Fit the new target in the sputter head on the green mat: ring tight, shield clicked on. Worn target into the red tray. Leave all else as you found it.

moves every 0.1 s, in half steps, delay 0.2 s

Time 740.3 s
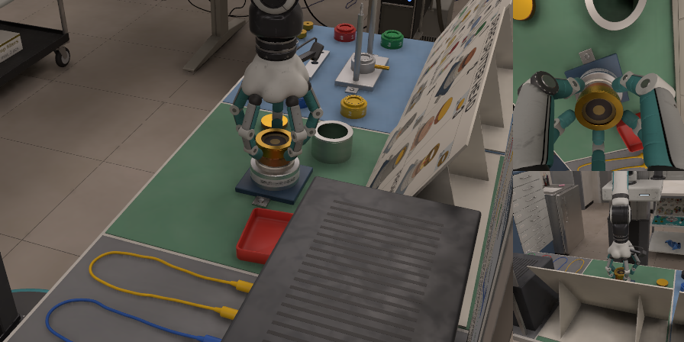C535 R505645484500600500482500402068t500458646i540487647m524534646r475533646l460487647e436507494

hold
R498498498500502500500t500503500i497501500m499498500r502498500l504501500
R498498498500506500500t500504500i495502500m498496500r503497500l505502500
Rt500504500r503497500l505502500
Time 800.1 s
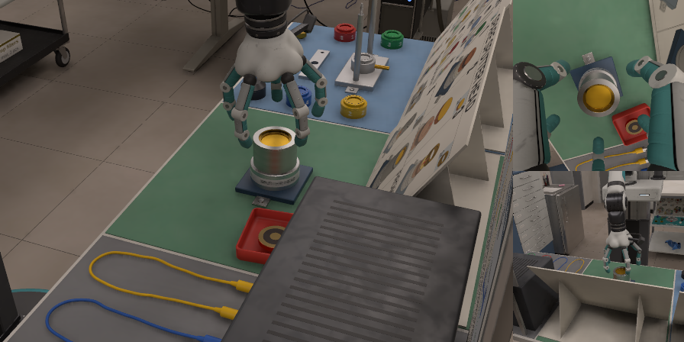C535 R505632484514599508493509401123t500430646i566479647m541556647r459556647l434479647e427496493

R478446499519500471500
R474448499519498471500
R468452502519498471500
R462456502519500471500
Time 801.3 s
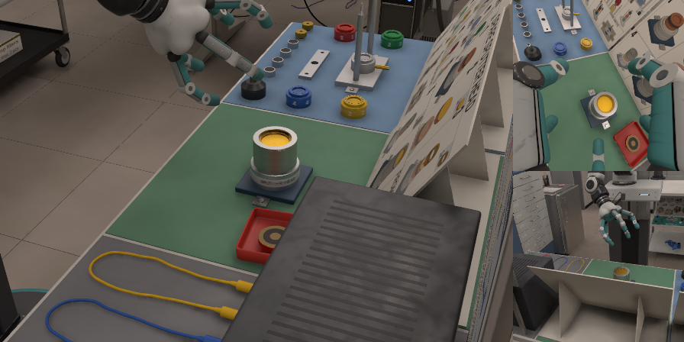C535 R488610486566565539510544411124t500430646i567479647m542557647r459557647l433478647e403480485

hold
hold
hold
hold
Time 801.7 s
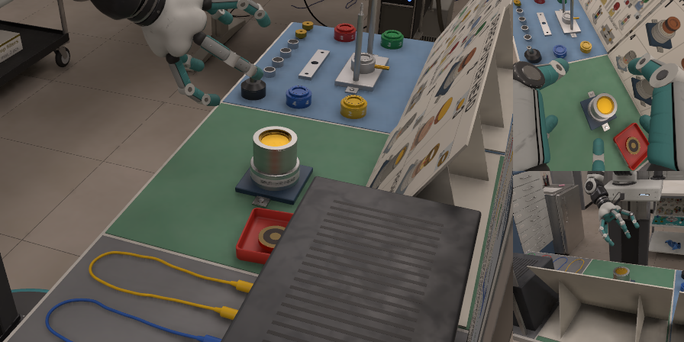C535 R488610486566564539510544411124t500430646i567479647m542557647r459557647l433478647e403480485

hold
hold
hold
hold
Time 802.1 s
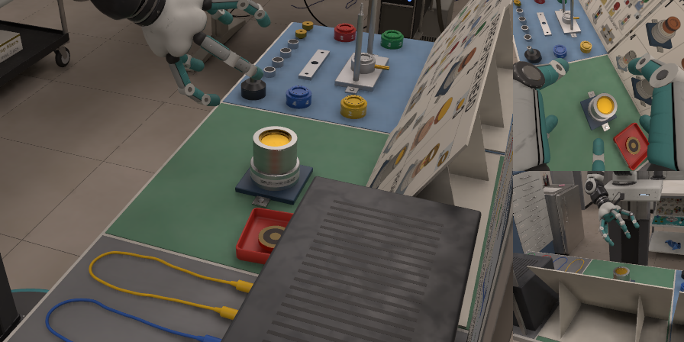C535 R488610486566565539510544411124t500430646i567479647m542557647r459557647l433478647e403480485

hold
hold
hold
hold
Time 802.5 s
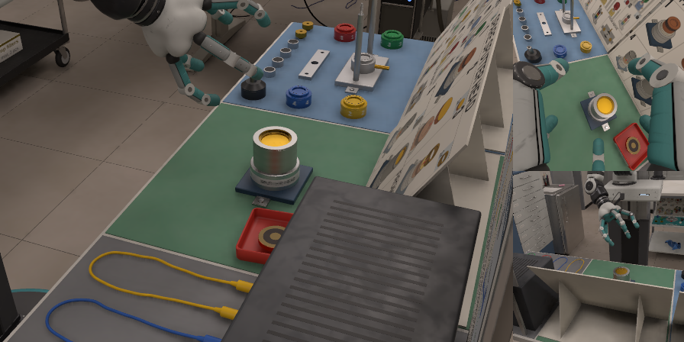C535 R488610486566565539510544411124t500430646i567479647m542557647r459557647l433478647e403480485

done
